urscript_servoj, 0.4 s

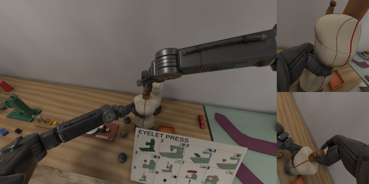R joints 120 26 -114 117 71 -55 76, 484 -1 366, 2 -1 -100, 91 41 2, 15, tips 10 19 105, 16 55 106, 5 38 59, -9 35 52, -18 34 46. L joints 33 41 -62 103 67 -19 52, 482 0 184, -15 -87 -47, -99 17 0, 58, tips 12 -7 105, 18 -81 107, 3 -74 106, -11 -76 103, -23 -76 91. Torso joints 808. Base. Camera 134 7 709, 69 5 -73, 8 -100 0
servoj([2.0896, 0.4599, -1.9877, 2.0398, 1.2333, -0.9659, 1.3241]) # right
rq_move(207) # right
set_thumb([0.010, 0.019, 0.105]) # right
set_index([0.016, 0.055, 0.106]) # right
set_middle([0.005, 0.038, 0.059]) # right
set_ring([-0.009, 0.035, 0.052]) # right
set_little([-0.018, 0.034, 0.046]) # right
servoj([0.5795, 0.7111, -1.0735, 1.7934, 1.1651, -0.3253, 0.9096]) # left
rq_move(72) # left
set_thumb([0.012, -0.007, 0.105]) # left
set_index([0.018, -0.081, 0.107]) # left
set_middle([0.003, -0.074, 0.106]) # left
set_ring([-0.011, -0.076, 0.103]) # left
set_little([-0.023, -0.076, 0.091]) # left
set_torso([0.808])
set_base([0.000, 0.000, 0.0000])

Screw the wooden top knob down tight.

servoj([2.0897, 0.4600, -1.9878, 2.0396, 1.2341, -0.9665, 1.3241]) # right
rq_move(192) # right
set_thumb([0.015, 0.015, 0.104]) # right
set_index([0.012, 0.060, 0.105]) # right
set_middle([0.005, 0.038, 0.058]) # right
set_ring([-0.009, 0.035, 0.051]) # right
servoj([0.5793, 0.7085, -1.0713, 1.7919, 1.1588, -0.3301, 0.9149]) # left
rq_move(120) # left
set_thumb([0.014, -0.035, 0.100]) # left
set_index([0.019, -0.077, 0.108]) # left
set_middle([0.003, -0.065, 0.105]) # left
set_ring([-0.011, -0.072, 0.103]) # left
set_base([0.000, 0.000, -0.0001])
